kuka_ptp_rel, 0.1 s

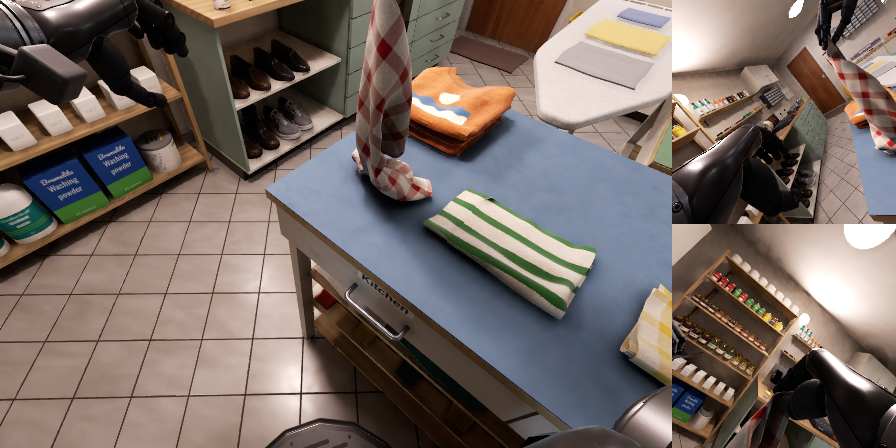R joints 146 70 -112 112 81 -25 33, 535 -226 1245, 66 36 -66, 58 32 75, 0, tips 16 38 125, 22 51 126, 3 49 126, -13 47 122, -28 49 109. L joints 101 47 -73 117 55 -50 48, 534 51 1121, 46 -33 -82, -66 48 -57, 50, tips 15 -14 124, 21 -79 125, 4 -79 125, -13 -80 121, -28 -81 110. Torso joints 228. Base. Head -17 46. Camera 120 -25 1309, 59 -21 -78, -29 -96 3

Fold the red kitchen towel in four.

R: PTP_REL {A1 1.10, A2 -1.07, A3 0.59, A4 -1.71, A5 1.69, A6 -1.10, A7 -0.67}
L: PTP_REL {A1 -0.11, A2 0.02, A3 -0.04, A4 0.01, A5 -0.10, A6 0.06, A7 0.03}
L: GRIP(50.3)
